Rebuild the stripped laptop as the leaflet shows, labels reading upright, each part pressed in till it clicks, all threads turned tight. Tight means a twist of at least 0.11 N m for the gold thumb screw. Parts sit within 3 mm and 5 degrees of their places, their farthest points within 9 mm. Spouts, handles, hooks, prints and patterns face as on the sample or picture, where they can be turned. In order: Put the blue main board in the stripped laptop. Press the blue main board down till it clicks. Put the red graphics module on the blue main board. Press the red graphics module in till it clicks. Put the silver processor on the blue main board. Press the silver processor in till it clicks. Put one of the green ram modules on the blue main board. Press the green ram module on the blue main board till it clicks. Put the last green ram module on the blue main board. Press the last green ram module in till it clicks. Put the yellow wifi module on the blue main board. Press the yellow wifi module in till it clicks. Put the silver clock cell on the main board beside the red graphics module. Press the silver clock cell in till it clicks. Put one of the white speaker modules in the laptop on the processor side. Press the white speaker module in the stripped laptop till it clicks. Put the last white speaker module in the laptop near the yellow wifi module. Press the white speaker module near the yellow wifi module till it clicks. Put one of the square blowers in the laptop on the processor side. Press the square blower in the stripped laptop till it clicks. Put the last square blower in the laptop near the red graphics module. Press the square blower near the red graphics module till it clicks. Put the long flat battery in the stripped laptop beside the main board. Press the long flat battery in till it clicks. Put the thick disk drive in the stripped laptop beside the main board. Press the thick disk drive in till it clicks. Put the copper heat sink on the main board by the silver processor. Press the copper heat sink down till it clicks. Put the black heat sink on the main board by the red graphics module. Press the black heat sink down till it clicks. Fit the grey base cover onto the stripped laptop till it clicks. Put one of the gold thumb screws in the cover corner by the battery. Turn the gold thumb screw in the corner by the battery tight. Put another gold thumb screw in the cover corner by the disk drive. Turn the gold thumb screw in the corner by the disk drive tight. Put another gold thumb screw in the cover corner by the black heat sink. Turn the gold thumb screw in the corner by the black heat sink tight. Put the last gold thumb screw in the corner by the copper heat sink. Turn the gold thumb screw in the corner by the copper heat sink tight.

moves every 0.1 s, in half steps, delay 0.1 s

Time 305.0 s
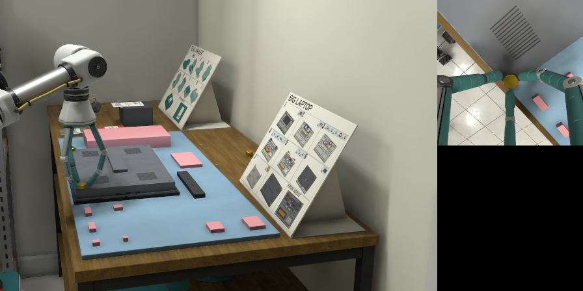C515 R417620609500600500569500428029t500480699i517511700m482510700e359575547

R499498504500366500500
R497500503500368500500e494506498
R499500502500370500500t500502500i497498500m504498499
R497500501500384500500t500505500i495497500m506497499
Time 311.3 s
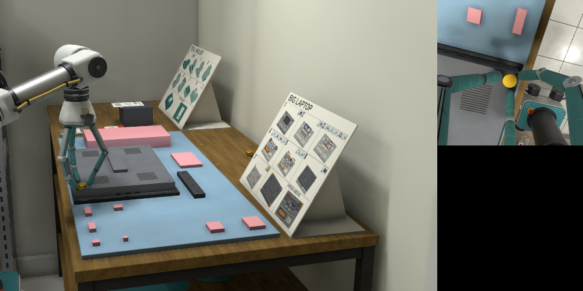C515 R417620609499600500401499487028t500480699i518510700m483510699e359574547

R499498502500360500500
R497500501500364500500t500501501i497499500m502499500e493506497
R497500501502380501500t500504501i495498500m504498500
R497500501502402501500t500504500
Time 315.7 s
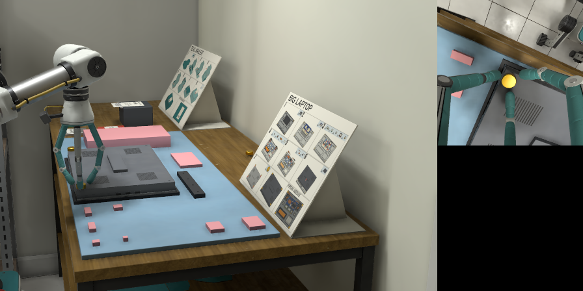C515 R417620609500600500481500598032t500478700i519511700m481511700e358573547

R499500502500464500500e498508499
R499500502500448500500
R499502502501438498500t500503500i497498500m503498500
R497500501500428500500t500505500i495497500m505497500
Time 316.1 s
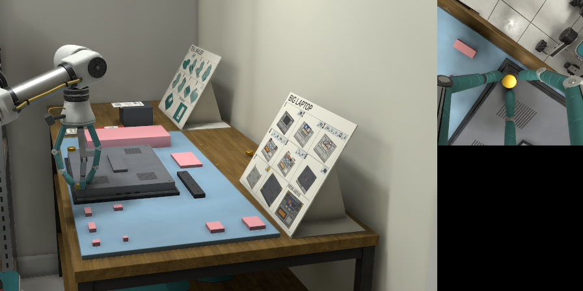C515 R417620609500600500458500591029t500479700i518510700m482511700e359574547

R497498501500426500500t500505500i495497500m505497500
R497498501500446500500t500505500i495497500m505497500
Rt500501500i495497500m505497500
Rt500504499i495497498m505498498
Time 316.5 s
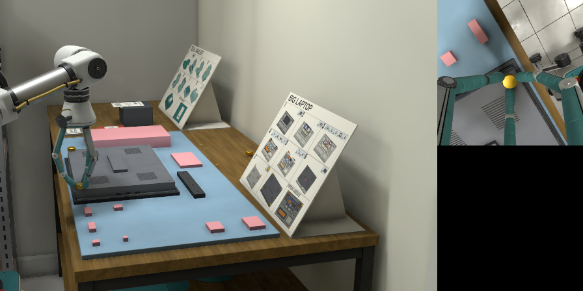C515 R417620609500600500427500568019t500484700i513508700m486507700e358574547

Rt500508497i491494496m511495496
Rt500509496i491493495m511495495
Rt500508497
hold
R497496503500502500500t500510497i488492495m513494495
R497496503500512500500t500518494i478486490m523488490
R497496503500526500500t500526490i469481484m532483484
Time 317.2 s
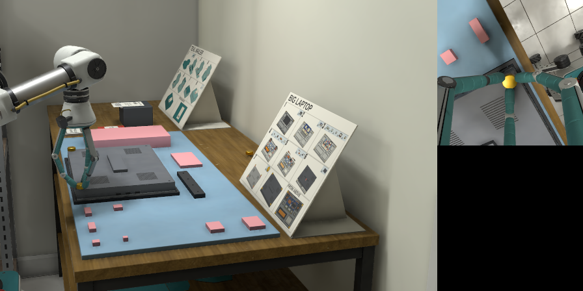C515 R417621609500600500426500567017t500484699i512507699m487507699e358574547

R497496501500536500500i469481484m532483484e496508499
R497496501500538500500
R497496501500538500500i468483484
R497496503500538500500i467483483m530480484
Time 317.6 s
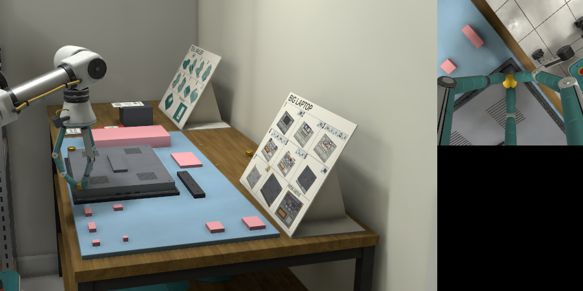C515 R417621609500600501440499580016t500486698i513505699m489508699e358574547

R495496502500540500500i466485483m529479484
R495498502500538500500i464486484m527478485
R496500500500526500500t500519493i471488488m523483489
Rt500519493i471489488m524483488
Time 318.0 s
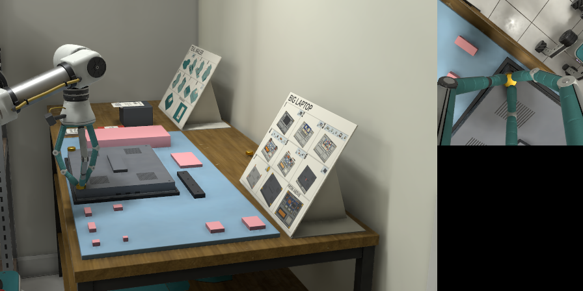C515 R417620609500600501461500592011t500489697i512502698m493508698e358574547

Rt500520492i470488486m524482486
Rt500521492i468488486m526481486
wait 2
R496502500500498500500t500514495i477493491m517486491
R496502500500496500500t500499500i494502498m500495498
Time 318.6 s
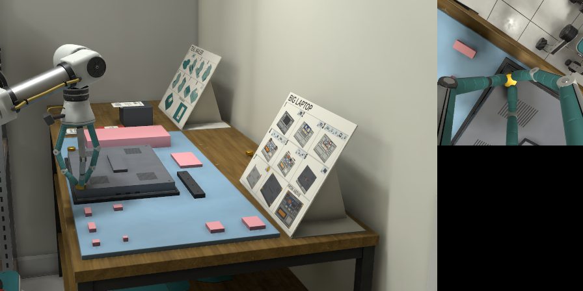C515 R417620609500600501465499594011t500489697i513501698m493508698e358574547

R496498500t500489502i506509501m488502501
R496494500t500487503i508511502m486504502
R497494501t500486503i511511503m486506503
Rt500495501i505504501m495503501
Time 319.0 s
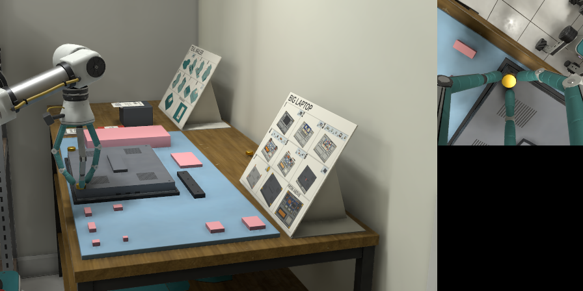C515 R417619609500600501464499593031t500478700i518511699m481511699e358574547

Rt500500499i501500500m500501500
Rm502499499
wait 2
R497500501
R497504501t500502501i497498500m502499501
R497506501t500504501i495497500m504498501
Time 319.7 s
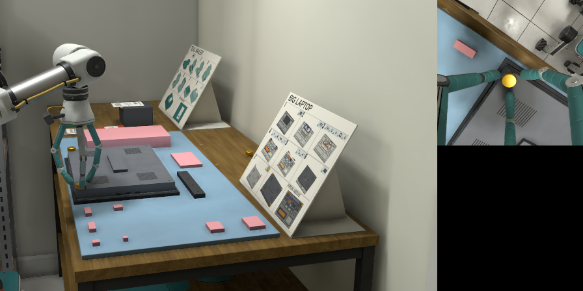C515 R417620609500600501464499593035t500476699i521512700m480512699e358574547

R499506502t500504500i495497500m504498500
Rt500506500i495497500m505497500
Rt500506500i495497500m505497500
Rt500505500i495497500m505497500
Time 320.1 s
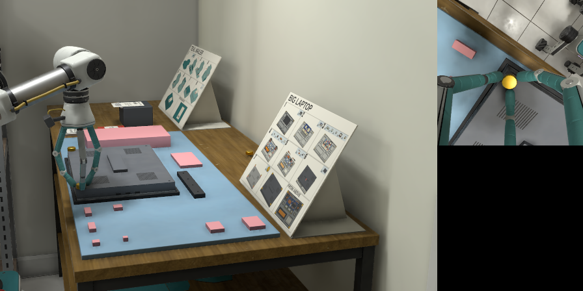C515 R417621609500600501464499593022t500482700i514508700m485509700e358574547

Rt500500499i499499500m505497500
Rt500505498i495497498m505497498
Rt500509497i490494496m510494496
Rt500507499i492495497m507496497
hold
Rt500506498
R497498501498502499500t500508497i491494496m509495496
R497498503498514499500t500513496i485491494m515491494
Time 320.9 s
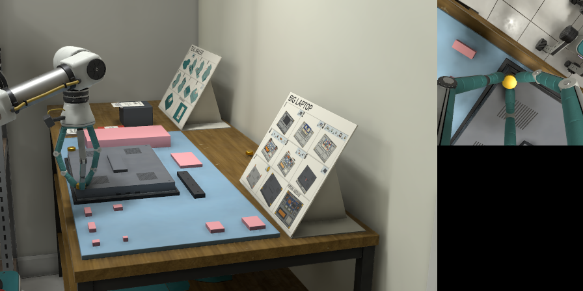C515 R417621609500600501464499593018t500484700i513508700m487508700e358574547

R497498503500526500500t500515495i481489492m518489492
R497496501500536500500
R497496501500540500500
R495498502500540500500t500516495i479489492m518486492e497504501
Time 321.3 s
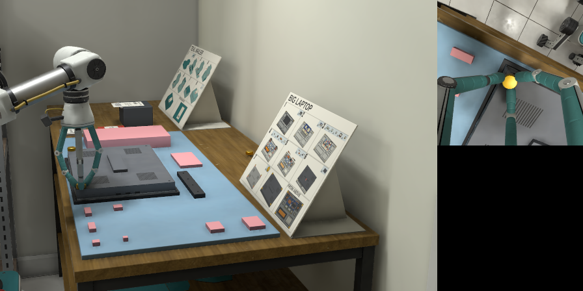C515 R417621609500600500480500598017t500485699i513506700m489509699e358573547

R495498502500540500500t500518494i476489490m519484491
R495496502500540500500t500520493i472489488m520482489
R495496502500538500500t500521492i471490487m521480488
R495496502500526500500i470491487m519478488
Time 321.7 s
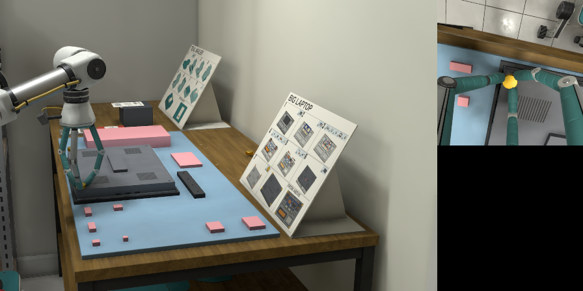C515 R417621609501600500505500600016t500485699i514504699m491510699e358574547

Ri469492488m518477489
Ri469494488m517476489
Ri468495488m516475489
hold
Rt500515495i475496491m515485492
R495496502500498500500t500505499i491499498m504493498
Rt500499500i501500500m499500500
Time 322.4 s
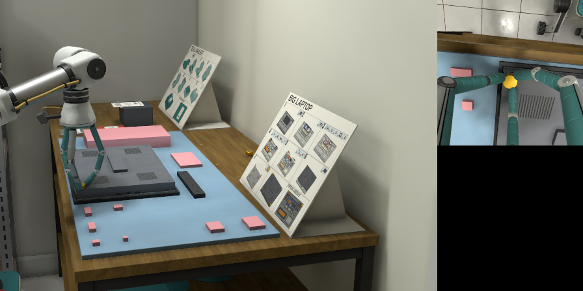C515 R417621609501600500513500599016t500485699i515503699m492511699e358573547

R495492502500498500500t500499500i501501500m499500500
R495488502t500498500i502501500m499500500
Rt500498500i502502500m499500500
Rt500495500i505504500m494502500
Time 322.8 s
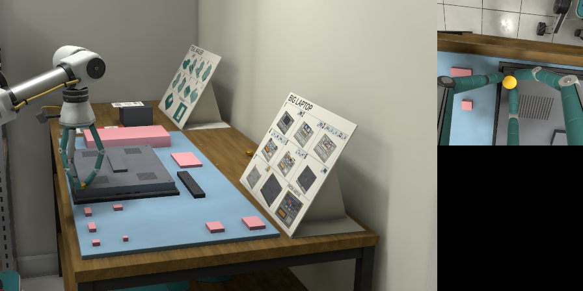C515 R417620609501600500511500599022t500483699i517504700m490513699e358573547

R499496502t500495500i504505500m491501500
Ri502505500m492500500
Rm496499500
R497496501t500499500i500502500m498499500
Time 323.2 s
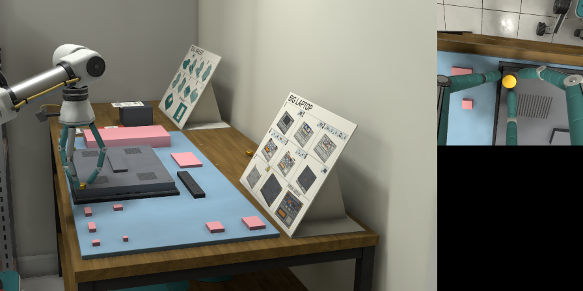C515 R417620609501600500511500599033t500477699i521509700m482513699e358573547

R497486501m499499500
R499476502500498500500i500501500
R509464510500492500500
R521458517500480500500
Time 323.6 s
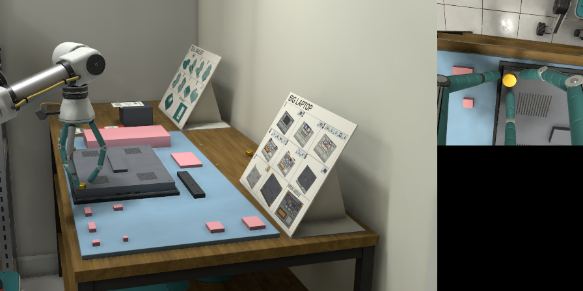C515 R417618609501600500511500599034t500477699i520511700m480512699e359573547

R540460531500458500500
R557466542500436500500
R571474549500418500500
R579480555500406500500
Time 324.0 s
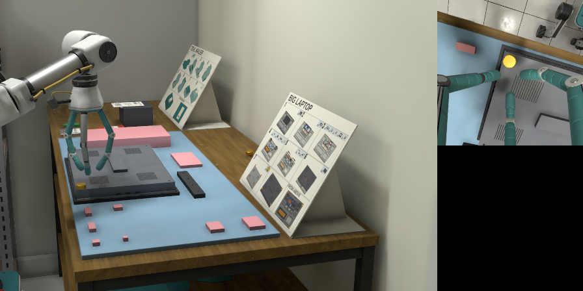C515 R425611614500600501482499598034t500477699i520512700m480512699e375571551

R582484558498398499500
R582484560499396497500e595488544
R584484559501396498500e587486547
R582482558501396498500e580486549
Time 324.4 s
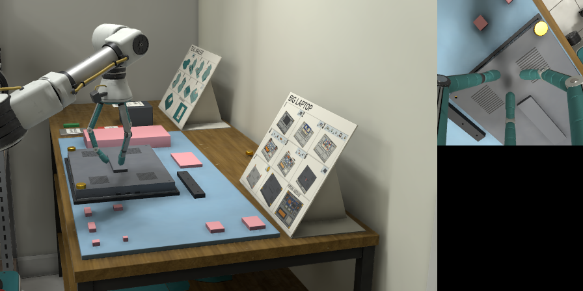C515 R439609623499600500433499574034t500477699i520512700m480512699e390570557

R582484558501396498500e579488555
R582484558501396498500e576490558
R582484558501396498500e573490561
R582484558501394498500e568486563
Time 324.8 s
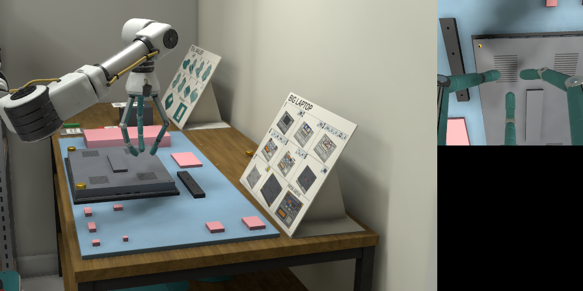C515 R455606633499600500402499518034t500477699i520512700m480512699e406567567

R582484558501394498500e559476562
R582482558501396496500e554464564
R582484558501396496500e551460567
R582484558499396497500
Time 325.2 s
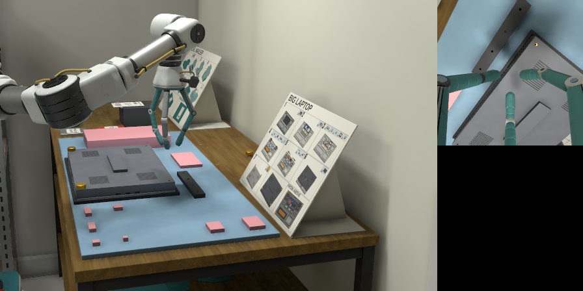C515 R470604643499600500411499454034t500477699i520512700m480512699e418562579

R581484557501394498500e546468574
R578484554501396498500e542470574
R571484549501400496500e537476570
R562484544501406496500e532484566
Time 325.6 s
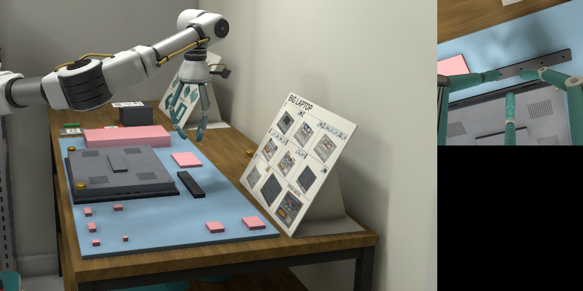C515 R486601653498600500458499409034t500477699i520512700m480512699e427556593

R550488537501424498500
R541490531501446498500
R529494524499470497500
R521494517
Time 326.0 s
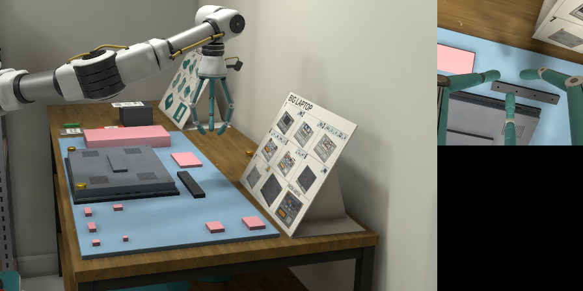C515 R497599660499600500506500400034t500477699i520512700m480512699e432553604

R509494510
hold
hold
R497498501
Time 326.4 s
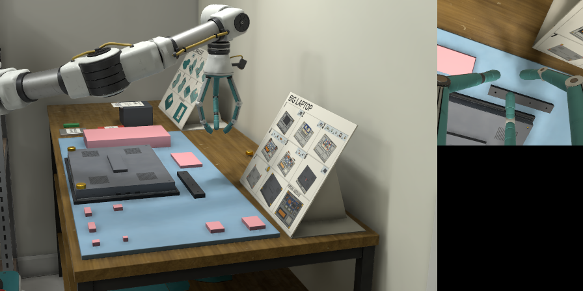C515 R500599662500600499511499401034t500477699i520512700m480512699e433552608

hold
R497500501
R499512502e509522504
R499532502499500502500e516550502
R501554503e524572499
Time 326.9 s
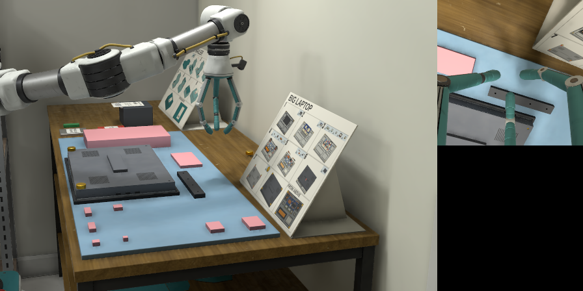C515 R500601662500600499511499401034t500477699i520512700m480512699e435555608

R501564503e526586495
R499554502e523578492
R496544500500500500500e522570494
R496538500e520566493
